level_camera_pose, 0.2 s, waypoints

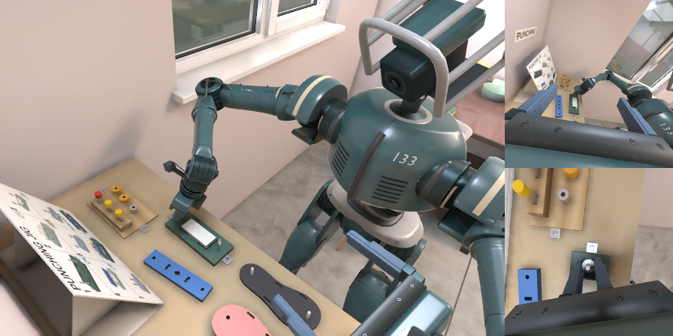R -143 736 623, -32 94 12, 34 0 94, 21. L 113 338 208, -57 18 80, 76 -27 60, 110. Base. Camera 782, 6 66 75, 100 -9 0
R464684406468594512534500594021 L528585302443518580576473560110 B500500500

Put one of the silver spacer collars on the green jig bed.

R464687406468594511535501594000
